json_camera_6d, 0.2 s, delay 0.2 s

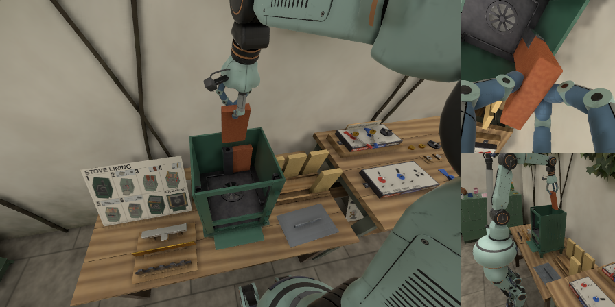R 8 -130 499, -14 50 85, -19 -86 48, 16, tips 0 -24 146, 5 10 142, -7 10 142. Base. Head -10 49. Camera 875, 0 -65 -76
{"arm": {"position": [0.008, -0.130, 0.499], "rotation": [-0.972, 0.093, -0.215, -0.188, -0.859, 0.477], "gripper": 0.016, "thumb": [0.000, -0.024, 0.146], "index": [0.005, 0.010, 0.142], "middle": [-0.007, 0.010, 0.142]}, "base": [0.000, 0.000, 0.000], "head": [-0.182, 0.858]}

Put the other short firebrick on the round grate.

{"arm": {"position": [-0.064, -0.096, 0.525], "rotation": [-0.963, 0.058, -0.264, -0.181, -0.864, 0.470], "gripper": 0.001, "thumb": [0.000, 0.003, 0.132], "index": [-0.009, -0.008, 0.128], "middle": [0.009, -0.006, 0.128]}, "base": [0.000, 0.000, 0.000], "head": [-0.185, 0.857]}
